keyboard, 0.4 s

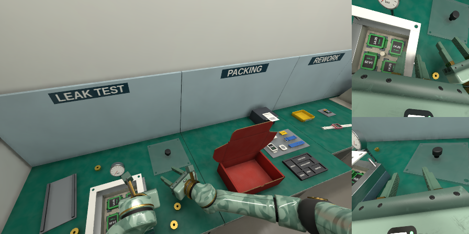R -32 617 354, -69 35 64, 68 1 73, 56. L -125 559 236, -18 82 55, 95 0 31, 22. Base. Camera 678, 0 63 78, 100 0 0

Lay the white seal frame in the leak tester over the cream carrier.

R> a6 r4 w56 k7 e14 l5 L> d3 f2 w2 x10
